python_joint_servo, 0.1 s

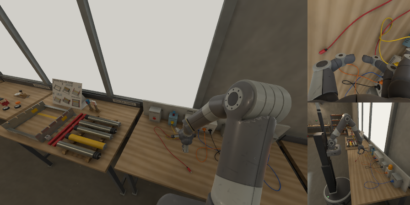R joints 8 32 17 125 -35 22 15, 526 62 105, 14 1 -99, 96 23 14, 17, tips 0 -22 157, 30 125 157, 0 19 160, -30 125 156. Torso joints 869. Base. Camera 23 175 899, 75 17 -64, 22 -98 0
arm.servo_j([0.135, 0.550, 0.304, 2.176, -0.612, 0.387, 0.266])
arm.gripper.move(0.017)
arm.move_thumb(0.000, -0.022, 0.157)
arm.move_index(0.030, 0.125, 0.157)
arm.move_middle(0.000, 0.019, 0.160)
arm.move_ring(-0.030, 0.125, 0.156)
torso.move(0.869)
base.move(0.000, 0.000, 0.000)

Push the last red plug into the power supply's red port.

arm.servo_j([0.060, 0.496, 0.195, 2.267, -0.529, 0.354, 0.509])
arm.move_thumb(0.000, -0.022, 0.158)
arm.move_ring(-0.030, 0.124, 0.157)
